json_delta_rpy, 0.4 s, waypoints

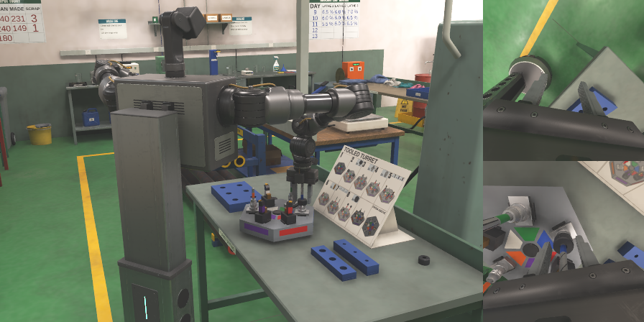R 414 -288 119, 0 0 -100, 6 -100 0, 45. L 470 401 232, 0 0 -100, 96 -27 0, 58. Base. Camera -1162 -922 751, 84 48 -27, 49 -87 -2

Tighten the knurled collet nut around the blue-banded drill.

{"right": {"position": {"x": -0.1, "y": 0.0, "z": -0.9}, "rotation": {"roll": 0.4, "pitch": 0.2, "yaw": 55.4}}, "left": {"position": {"x": 0.0, "y": 0.2, "z": 0.0}}}
